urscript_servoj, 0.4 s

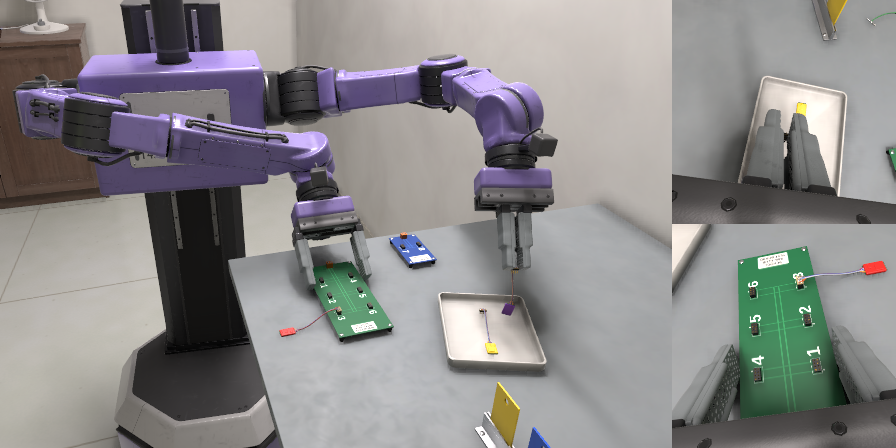R joints 102 -22 76 73 26 93 70, 501 234 21, 77 8 -63, 11 -99 0, 79. L joints 121 72 65 84 83 63 -20, 642 446 111, 65 -15 -74, -23 -97 -1, 9. Torso joints 562. Camera 1236 74 519, -86 18 -48, 20 98 1
servoj([1.7750, -0.3889, 1.3331, 1.2680, 0.4554, 1.6280, 1.2173]) # right
rq_move(40) # right
servoj([2.1129, 1.2483, 1.1352, 1.4700, 1.4544, 1.1016, -0.3448]) # left
rq_move(231) # left
set_torso([0.562])

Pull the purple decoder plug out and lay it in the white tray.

servoj([1.7541, -0.3932, 1.3277, 1.2518, 0.4662, 1.6168, 1.2122]) # right
rq_move(67) # right
servoj([1.9586, 1.1252, 1.1316, 1.3303, 1.5600, 0.9353, -0.3378]) # left
rq_move(255) # left
